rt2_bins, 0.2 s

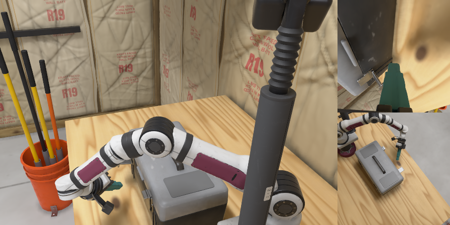R 361 310 950, 54 -55 -64, 0 76 -65, 0. Camera -376 397 1631, 82 -29 -49, -33 -94 0

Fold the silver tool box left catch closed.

0 163 128 117 128 126 129 255
